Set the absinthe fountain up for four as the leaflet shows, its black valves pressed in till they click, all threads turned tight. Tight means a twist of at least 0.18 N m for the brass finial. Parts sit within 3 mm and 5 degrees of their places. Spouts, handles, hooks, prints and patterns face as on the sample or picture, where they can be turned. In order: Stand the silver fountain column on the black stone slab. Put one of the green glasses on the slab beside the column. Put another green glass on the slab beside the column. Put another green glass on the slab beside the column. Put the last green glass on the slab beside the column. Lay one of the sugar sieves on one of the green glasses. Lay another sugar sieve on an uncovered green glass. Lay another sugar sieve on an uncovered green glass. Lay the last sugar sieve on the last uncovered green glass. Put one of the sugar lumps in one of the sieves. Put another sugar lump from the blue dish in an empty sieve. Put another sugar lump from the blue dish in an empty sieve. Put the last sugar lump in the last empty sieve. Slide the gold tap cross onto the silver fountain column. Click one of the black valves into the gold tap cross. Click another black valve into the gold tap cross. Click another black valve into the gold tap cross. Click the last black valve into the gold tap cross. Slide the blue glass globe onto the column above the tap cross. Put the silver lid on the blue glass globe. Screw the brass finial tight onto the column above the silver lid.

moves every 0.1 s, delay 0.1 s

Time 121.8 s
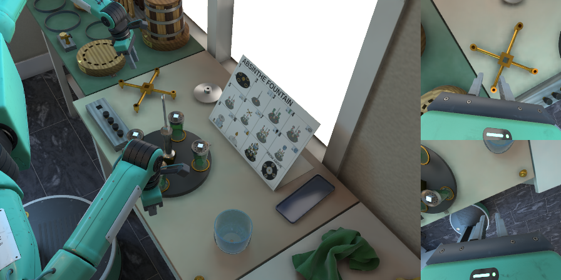C549 R459744397499600500534500406021e415704316 L424768570525597496487499401036e330692618

L502518479499512493500
L501517486500508495500
L500515493500504497500
L499509498
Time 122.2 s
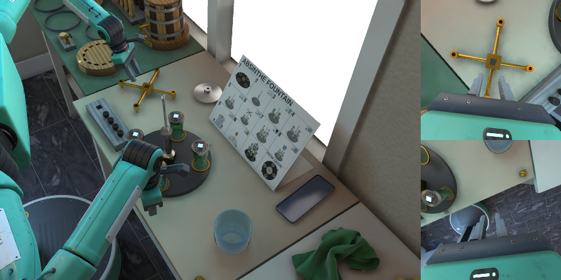C549 R458744397499600500534500406021e415704316 L425776562532594491472501404036e333695618

hold
L499499500
hold
L500500500
L500506500
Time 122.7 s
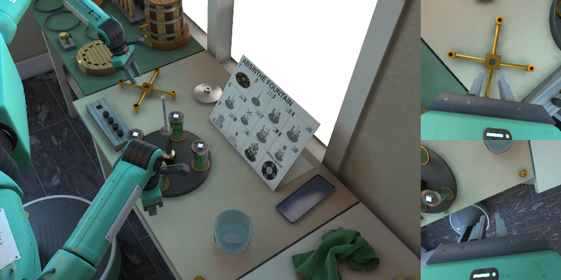C549 R458744397499600500534500406021e415704316 L425778562533594491471500404036e333696618

L500514499
L500519499e509504499
L500520499e511504498
L499517500
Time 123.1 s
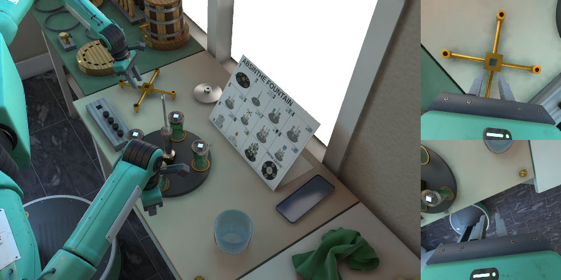C549 R458744397499600500534500406021e415704316 L425783562533594490471500404036e336698618

L499512500
L498506500
hold
L499499500
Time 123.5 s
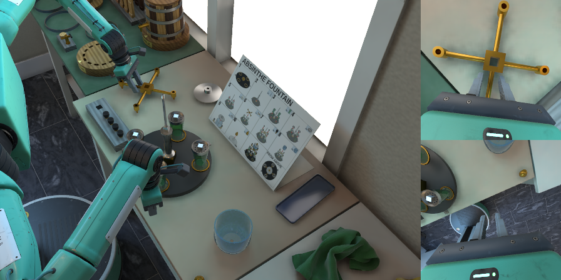C549 R459744397499600500534500406021e415704316 L425789562533594490471500404036e338700618

hold
L499499500500500500464
hold
hold
hold
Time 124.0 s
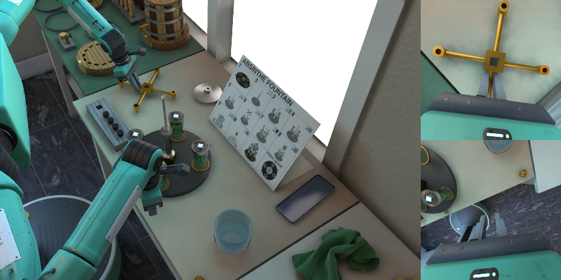C549 R458744397499600500534500406021e415704316 L425789562533594490471500404011e337700618

L499498500
L499489499
L500476497
L503463490
L506455481500499499500e507481497
